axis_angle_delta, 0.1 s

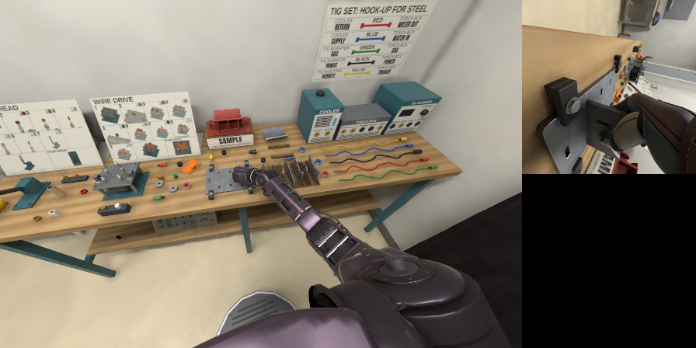R 627 -103 43, 82 -14 -55, 13 99 -5, 1, tips 13 32 104, 20 46 105, 6 46 105, -9 36 47, -18 35 43. Base. Head -19 50. Camera 124 -27 637, 61 -21 -77, -33 -94 0

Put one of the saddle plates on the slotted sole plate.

position: -0.1 0.0 -0.1; gripper: 0.0; thumb: 0.0 0.1 -0.1; index: 0.0 -0.1 0.0; middle: 0.0 -0.1 -0.1; ring: 0.0 0.0 0.0; little: 0.0 0.0 0.0
base: 0.0 0.0 0.0
